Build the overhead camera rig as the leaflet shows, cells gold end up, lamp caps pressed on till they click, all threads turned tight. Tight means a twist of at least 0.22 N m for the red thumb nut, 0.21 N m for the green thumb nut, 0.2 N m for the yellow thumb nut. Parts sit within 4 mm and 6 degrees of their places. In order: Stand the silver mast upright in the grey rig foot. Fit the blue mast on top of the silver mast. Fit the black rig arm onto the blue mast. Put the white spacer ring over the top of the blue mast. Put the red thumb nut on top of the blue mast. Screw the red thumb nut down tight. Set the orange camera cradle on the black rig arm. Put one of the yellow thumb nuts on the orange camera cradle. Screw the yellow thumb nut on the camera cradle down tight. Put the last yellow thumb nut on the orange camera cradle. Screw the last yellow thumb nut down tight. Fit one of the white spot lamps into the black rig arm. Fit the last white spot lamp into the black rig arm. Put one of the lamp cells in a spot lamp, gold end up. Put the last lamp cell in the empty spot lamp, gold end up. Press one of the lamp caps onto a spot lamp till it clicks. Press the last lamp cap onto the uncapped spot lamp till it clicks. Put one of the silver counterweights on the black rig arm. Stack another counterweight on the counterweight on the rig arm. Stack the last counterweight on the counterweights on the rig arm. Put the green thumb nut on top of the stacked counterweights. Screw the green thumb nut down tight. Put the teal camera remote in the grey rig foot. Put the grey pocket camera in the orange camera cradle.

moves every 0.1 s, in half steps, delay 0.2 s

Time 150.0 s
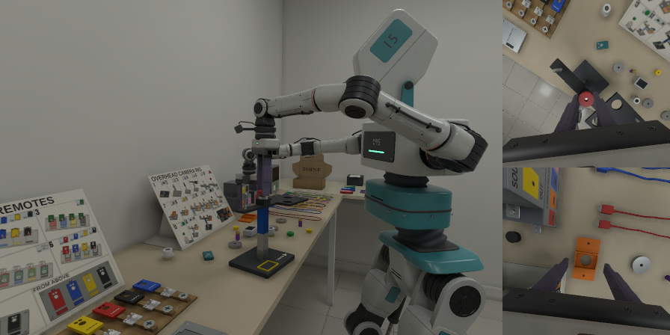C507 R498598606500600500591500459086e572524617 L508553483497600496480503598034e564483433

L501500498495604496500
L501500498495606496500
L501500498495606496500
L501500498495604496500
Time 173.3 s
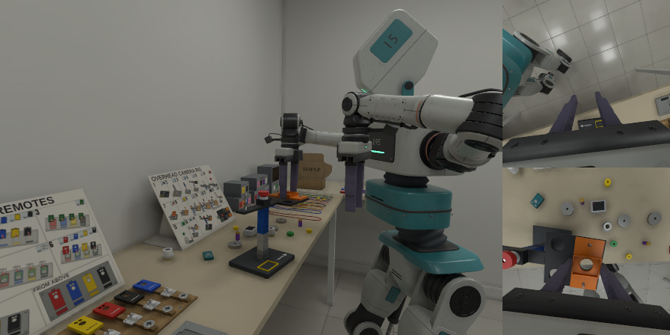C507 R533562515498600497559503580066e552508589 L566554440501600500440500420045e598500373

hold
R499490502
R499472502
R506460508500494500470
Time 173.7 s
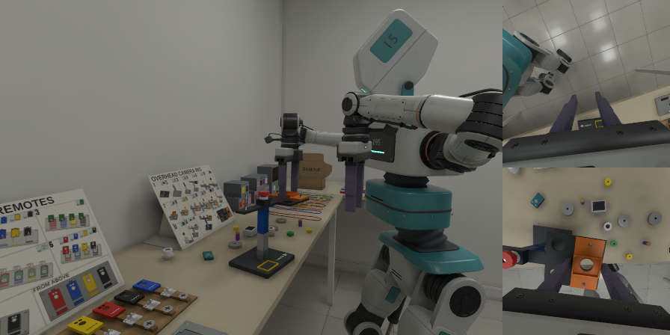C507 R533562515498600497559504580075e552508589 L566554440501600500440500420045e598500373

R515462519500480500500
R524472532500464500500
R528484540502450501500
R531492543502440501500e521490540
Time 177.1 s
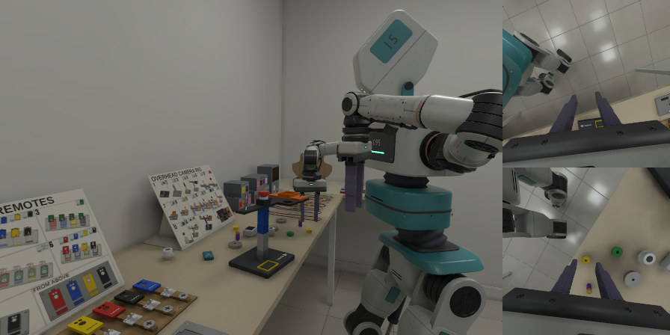C507 R561598553500600499400500501045e583527625 L566554440501600500440500420045e598500373

R500542500502500501460
R500528500500500500460
R500514500500500500460
hold
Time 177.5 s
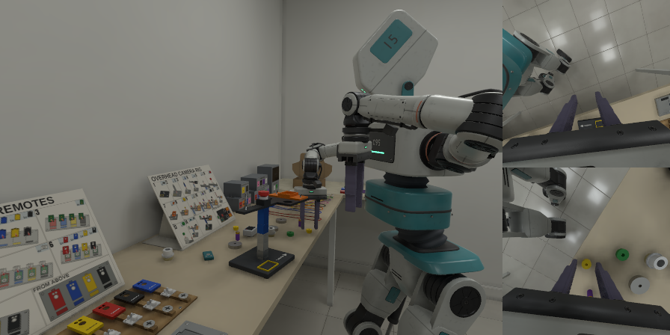C507 R561607553500600500400500501045e583531624 L566554440501600500440500420045e598500373

hold
R500500500500500500472
hold
hold
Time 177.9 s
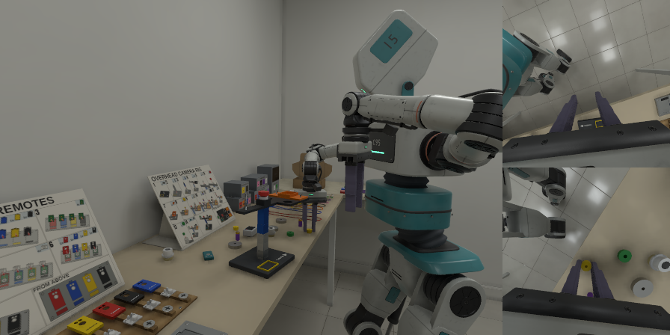C507 R561609553500600500400500501024e583532624 L566554440501600500440500420045e598500373

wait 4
R500478500
R500454500500498500500
R499432498500486500500
R498418493500474500500
R497418491500468500500
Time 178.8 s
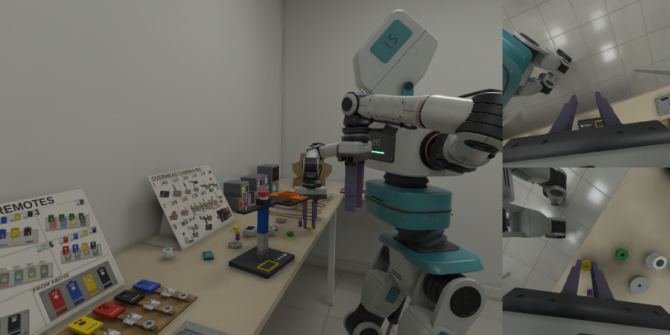C507 R561604553500600500400500500024e583530625 L566554440501600500440500420045e598500373

R496424486500466500500
R493428481500464500500
R491430476500464500500
R488434471500466500500
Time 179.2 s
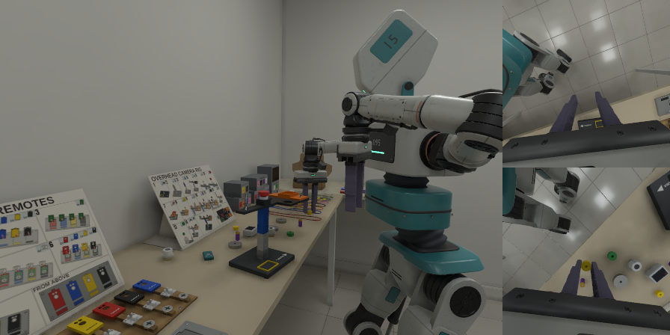C507 R560586551499600500403499478024e580524624 L566554440501600500440500420045e598500373

R485436466499466502500e460472467
R483440459499464502500e457470462
R483444453500464500500e454470453 Le500496500
R480452448500466500500e457458449
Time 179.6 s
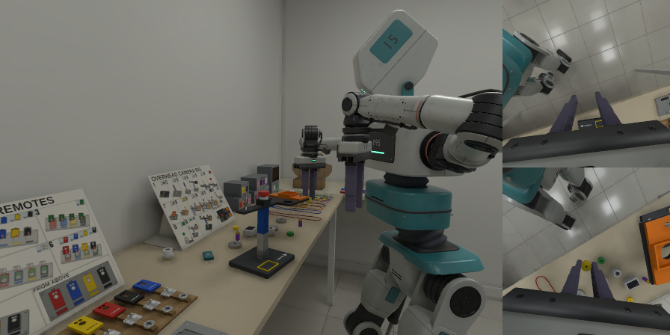C507 R558571545498600499412498452024e572519618 L566554440501600500440500420045e598500373

R477458445499466502500e461460449
R477462439499464502500e462464445
R477468437498464501500e469462445
R474470436498466501500e473466446
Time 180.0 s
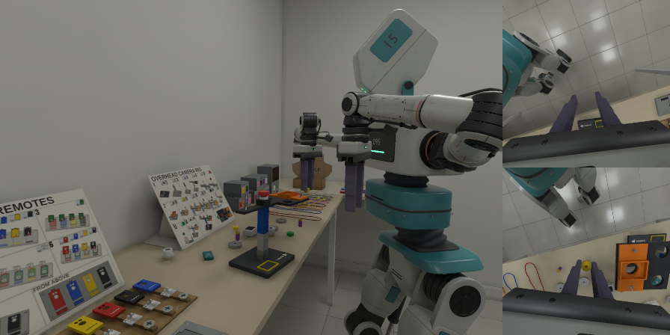C507 R553560534498600499428498430024e562510607 L566554440501600500440500420045e598500373

R474472436498466501500e474474442
R475478432498468501500e475478438
R474484434499472502500e481472440
R480502450499482502500e488480457
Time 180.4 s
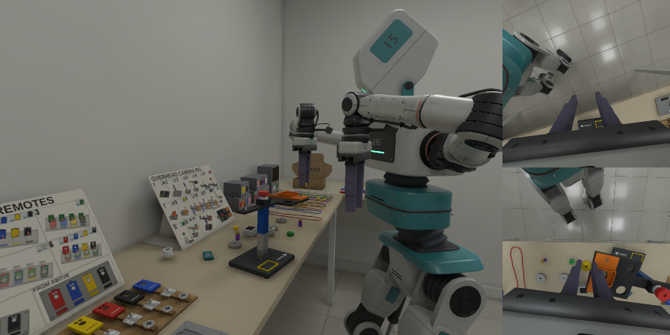C507 R548553520498600498450497413024e555503594 L566554440501600500440500420045e598500373

R488518469
R494522486498498501500
R499518498
hold
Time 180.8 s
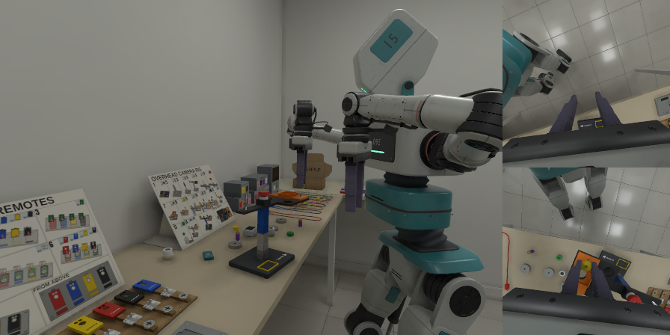C507 R543553508498600497463497407024e552500584 L566554440501600500440500420045e598500373

hold
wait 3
R500502500
R500506500
R500510500
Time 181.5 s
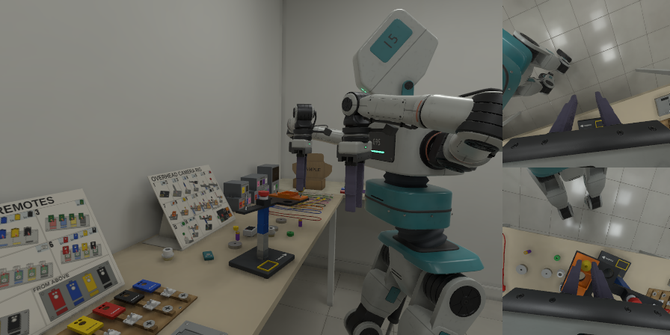C507 R543555508498600497463496407024e552501584 L566554440501600500440500420045e598500373

R500510500
R500508500
R500508500
R500510500
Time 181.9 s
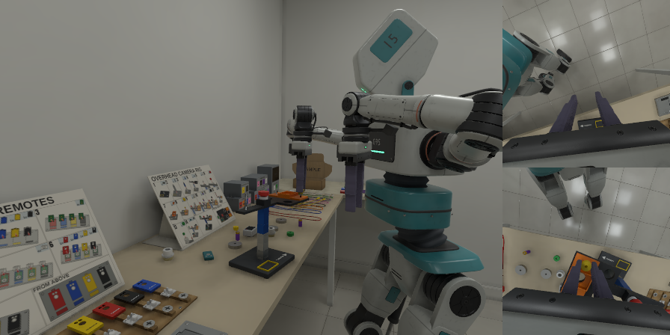C507 R543557508498600497463496407024e551502584 L566554440501600500440500420045e598500373

R500510500
R500506500
hold
hold
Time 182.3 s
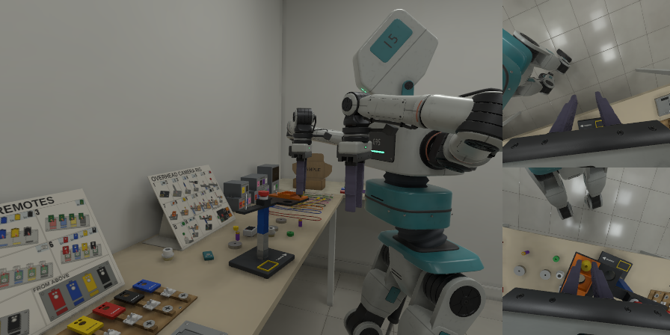C507 R543559508498600497463496407024e551503584 L566554440501600500440500420045e598500373

R500502500501500498500
R500500500501508498500
R500500500499546498500
R500500500499586496500
R500500500499602496500
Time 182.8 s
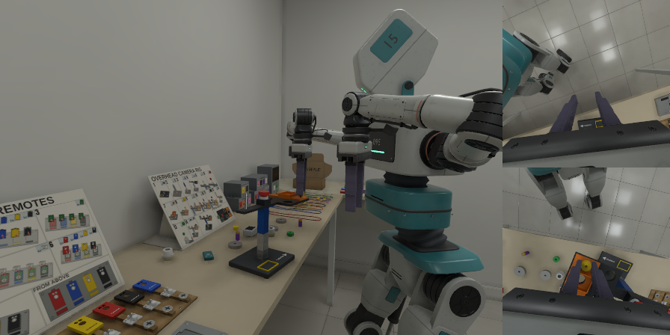C507 R543559508498600497461496408024e551503584 L566554440501600500440500420045e598500373

R500502500499606496500e504482501
R499502502499606496500
R499502502499606496500
R500502500499608496500
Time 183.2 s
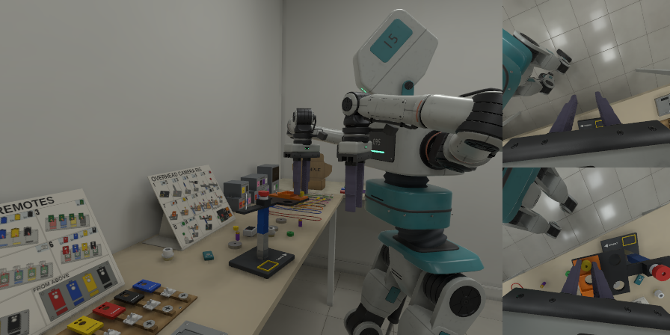C507 R543559508498600497410497457024e552500584 L566554440501600500440500420045e598500373

R500500500499608498500
R500500500499606498500
R500500500497606497500e508478502
R500500500499606498500
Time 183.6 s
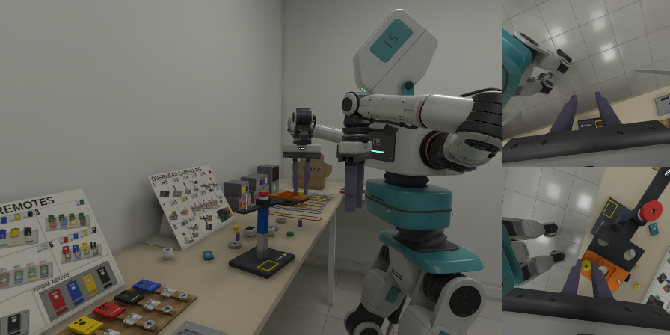C507 R543559508498600497407499536024e553497584 L566554440501600500440500420045e598500373

R500500500499606498500
R500500500499608498500
R499500502499608498500
R500500500499606498500
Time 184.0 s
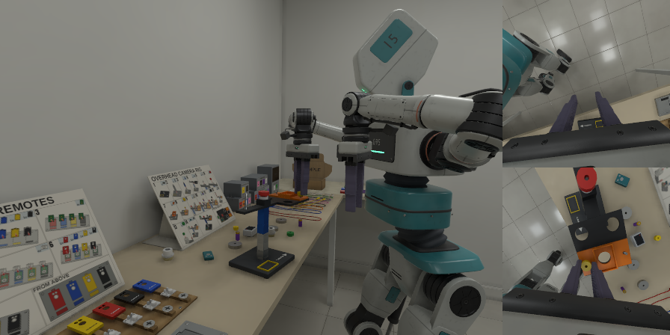C507 R543559508498600497462502592024e554493585 L566554440501600500440500420045e598500373

R500502500499606498500
R500500500499606496500e507476496
R499500502499608496511
R500502500499608496500
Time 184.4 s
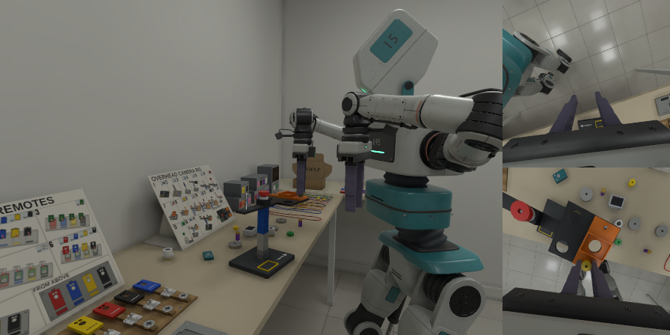C507 R543559508498600497541504591024e555490585 L566554440501600500440500420045e598500373

R500502500499592496500
R500500500501516498500
R500498500501436502500
R500500500501402502500
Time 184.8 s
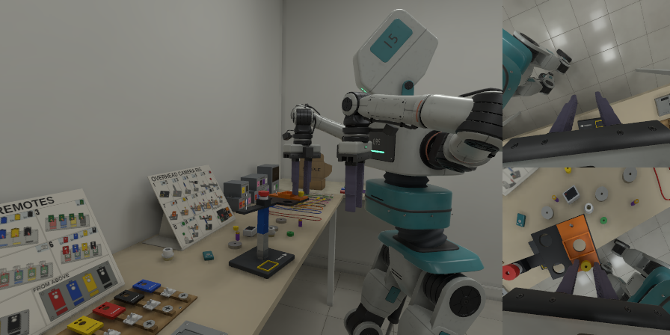C507 R543559508498600497593503536035e557485584 L566554440501600500440500420045e598500373

R500500500503394503500e494516500
R500500500503394503500
R500500500501394502500
R500500500501394502500
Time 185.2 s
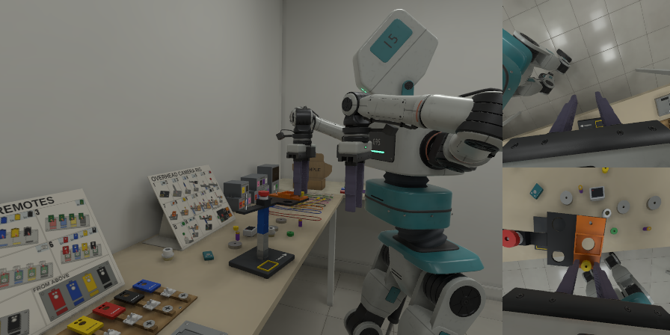C507 R543559508498600497555503584035e556488584 L566554440501600500440500420045e598500373

R499500502501394504500
R500500500501394504500
R500500500501394502500e496514501
R500502500501394502500
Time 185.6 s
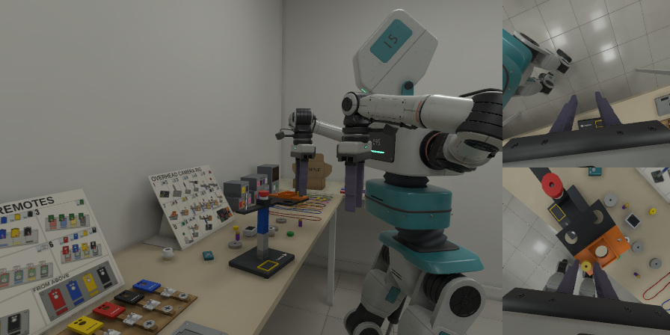C507 R543559508498600497477503597035e554493585 L566554440501600500440500420045e598500373

R501500498501394502500
R500500500503394503500
R500500500501394504500
R500500500501394502500e498510501
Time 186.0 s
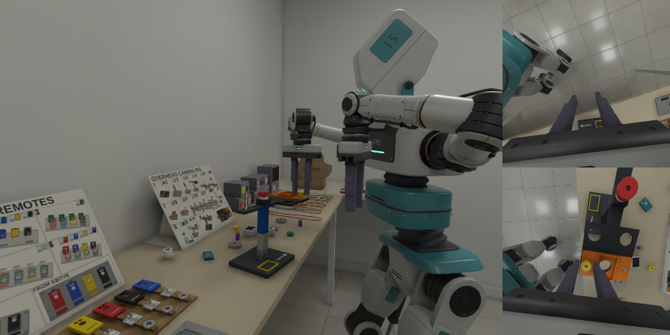C507 R543559508499600497414501550035e553497585 L566554440501600500440500420045e598500373

R500500500501394502500
R500500500501394502500
R500500500501394504500
R500500500503394505500
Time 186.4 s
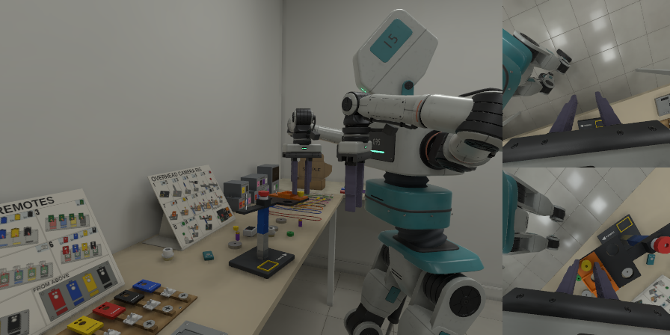C507 R543559508499600497404498472035e552500584 L566554440501600500440500420045e598499373

R500500500503394503500
R500500500501394502500
R500500500501396502465e499506502
R500500500503396503500
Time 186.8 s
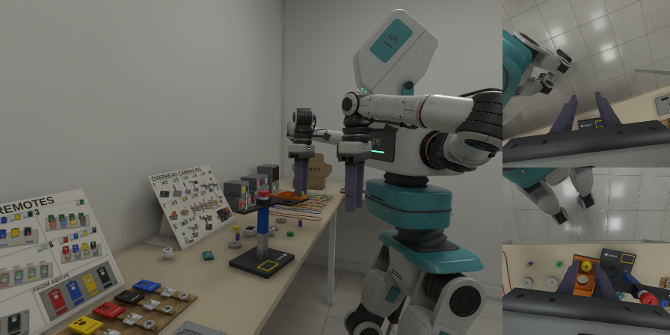C507 R543559508498600497454497411035e551503584 L566554440501600500440500420045e598500373

R500500500501408502500
R500500500500484500500
R500500500498564499500
R500500500499600498500
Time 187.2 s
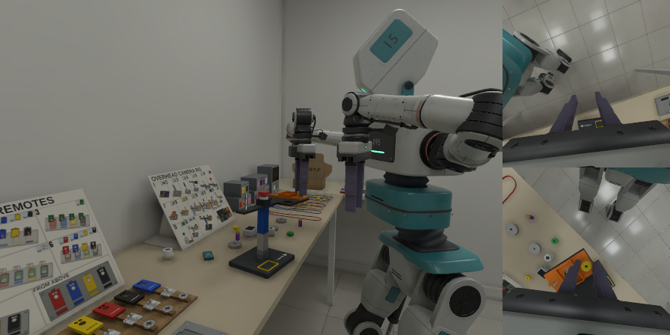C507 R543559508499600497528497404024e551505584 L566554440501600500440500420045e598500373

R500500500499606498500
R500500500499608498500e504482501
R500500500499608496500
R499500502499606496500
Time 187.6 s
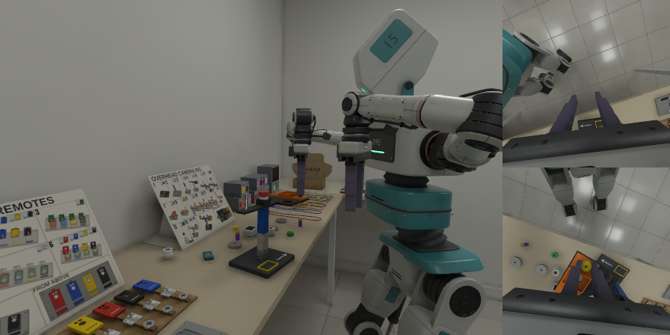C507 R543559508498600497467496406023e551504584 L566554440501600500440500420045e598500373

R499500502499606498500
R500500500499608498500
R502500501499608496500e504480499
R502500501499606496500
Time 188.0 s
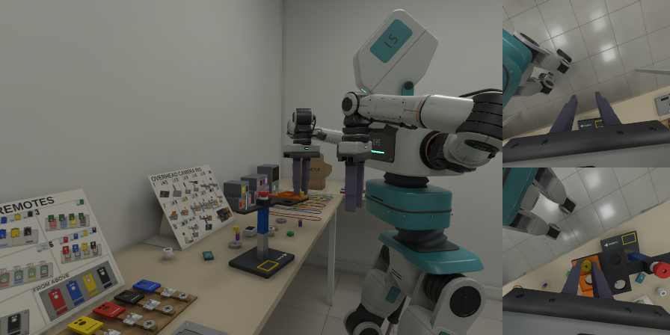C507 R543559508498600497408497460023e552501584 L566554440501600500440500420045e598500373

R499500502499606496500
R500500500497606495500
R502500501499606498500
R502500501499608498500e506478500
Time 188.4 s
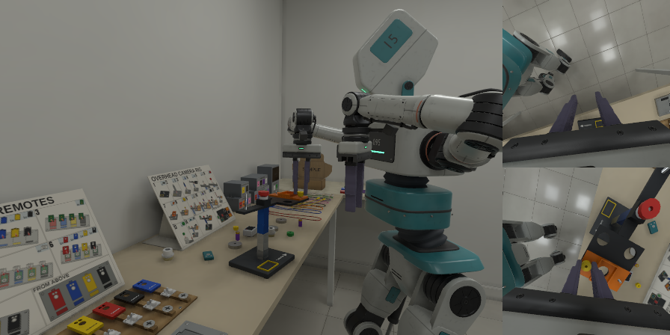C507 R543559508498600497408499539023e553497584 L566554440501600500440500420045e598500373

R500500500497608495500
R500500500497606495500
R500500500499606498500
R500500500499606498500
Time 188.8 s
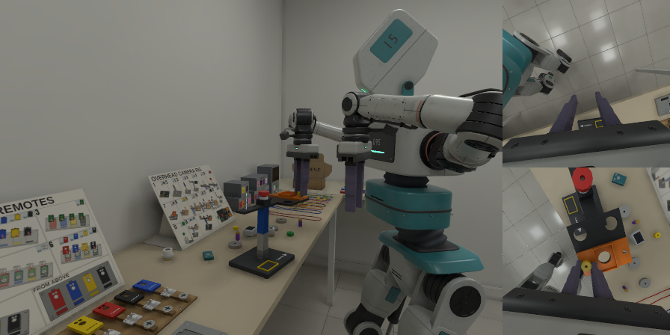C507 R543559508498600497466502594023e554493585 L566554440501600500440500420045e598500373

R500500500499608496500e509476498
R500500500499608496500
R500500500499606498511
R500500500499606498500
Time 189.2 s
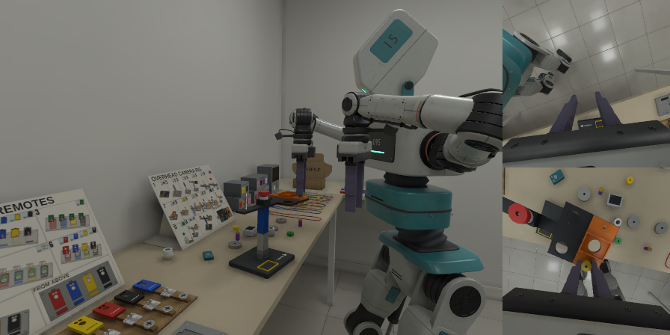C507 R543559508498600497545504589023e555489584 L566554440501600500440500420045e598500373

R500500500499600496500
R500500500499562498500
R500500500500520500500
hold
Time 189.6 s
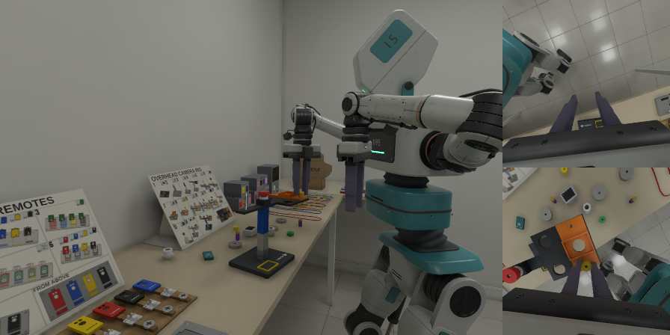C507 R543559508498600497595502531029e557485584 L566554440501600500440500420045e598500373

hold
R500500500500500500500
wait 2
R500500500502454501500
R500500500501410502500
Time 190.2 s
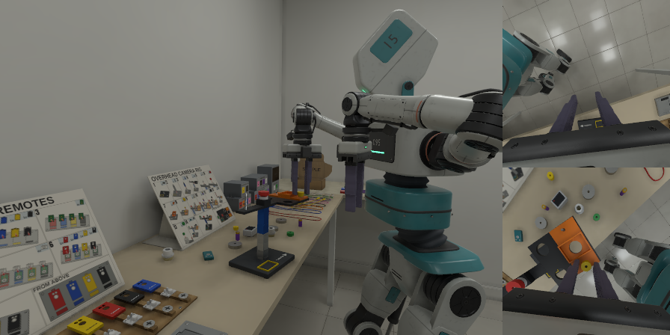C507 R543559508498600497598502522034e557484584 L566554440501600500440500420045e598500373

R500500500501394502500
R500500500501394502500e493516502
R500500500501394504500
R500500500501394504500
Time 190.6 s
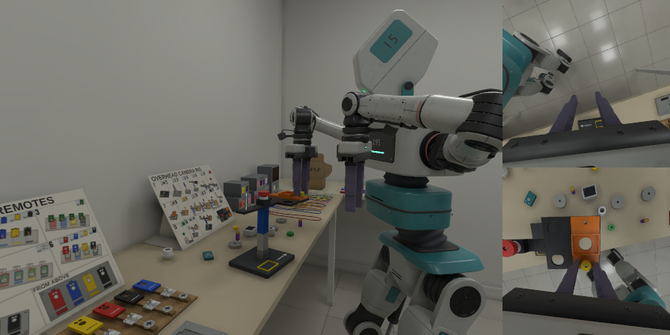C507 R543559508499600497565503576034e556488584 L566554440501600500440500420045e598500373

R500500500503394503500
R499500502503392503500
R500500500501392502500
R500500500501394504500
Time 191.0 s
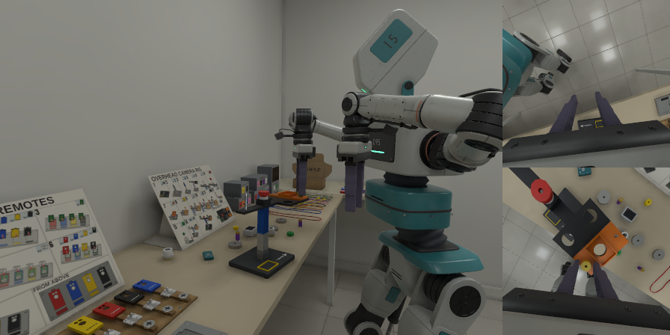C507 R543559508498600497489502599034e554492584 L566554440501600500440500420045e598500373

R500500500501394502500e497512503
R500500500501394502500
R500500500501394502500
R500500500501392504500
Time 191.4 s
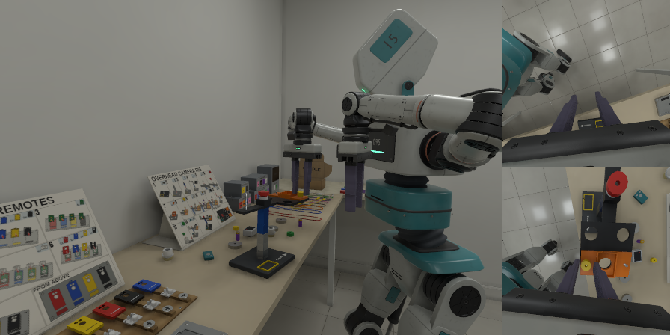C507 R543559508499600497420501560034e553496585 L566554440501600500440500420045e598500373

R500500500501392504500
R500500500503394503500
R500500500503394503500e497506495
R501500498501394502500
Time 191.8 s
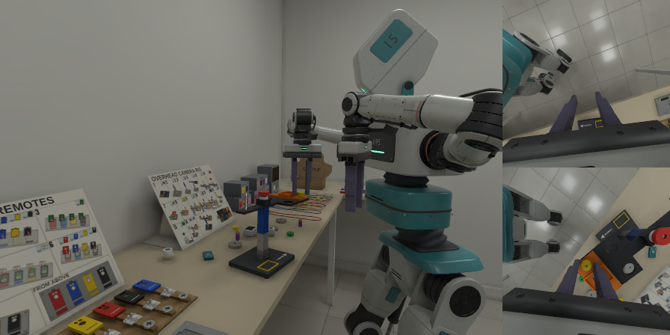C507 R543559508498600497401498483034e552500585 L566554440501600500440500420045e598500373

R500500500501394502500
R499500502501394502500
R500500500501392502500
R500500500503392505466
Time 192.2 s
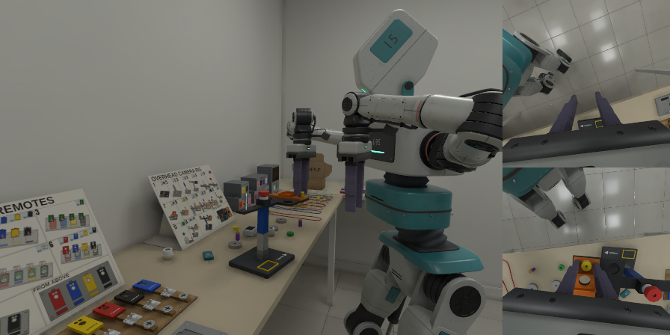C507 R543559508499600497444497417034e551502584 L566554440501600500440500420045e598500373

R500500500503394505500
R500500500501408502500e499504498
R500500500500484500500
R500502500499564498500
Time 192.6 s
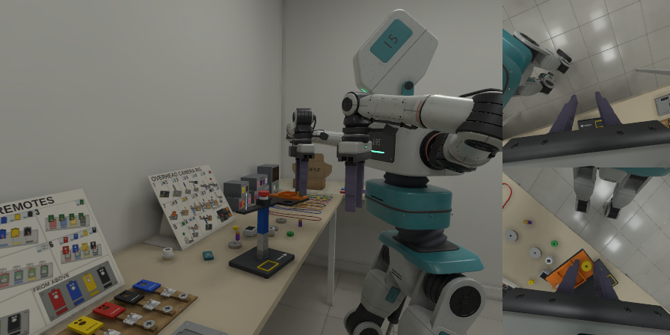C507 R543559508498600497521497402034e551506584 L566554440501600500440500420045e598500373

R500500500499600498500
R500500500499608498500
R500500500499608498500
R499500502499608496500e504482501
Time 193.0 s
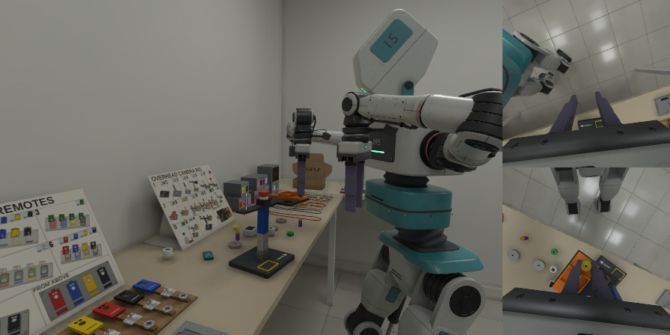C507 R543559508498600497476496403023e551504584 L566554440501600500440500420045e598500373

R499500502499606496500
R500502500499606498500
R500502500499606498500
R500500500499608496500
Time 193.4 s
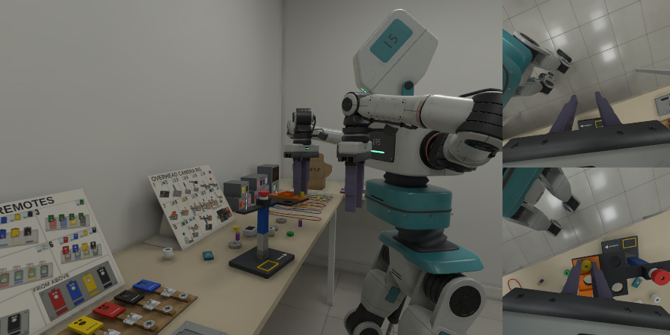C507 R543559508498600497413497451023e552501584 L566554440501600500440500420045e598500373

R500500500497608495500e506480502
R500502500497606495500
R500500500499606496500
R500500500499606496500
